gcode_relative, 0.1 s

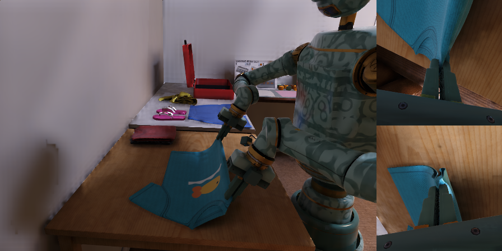R 421 -128 89, 46 1 -89, -89 -1 -46, 3. L 419 262 88, 45 0 -89, -89 0 -45, 4. Base. Camera 511 789 485, 5 -93 -35, -100 -6 2

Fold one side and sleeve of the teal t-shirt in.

T1 G91 G1 X-5.9 Y0.0 Z-5.9 A0.0 B-0.8 C0.0 S0.0
T2 G91 G1 X-6.0 Y0.5 Z-5.9 A0.1 B-0.9 C0.0 S0.0
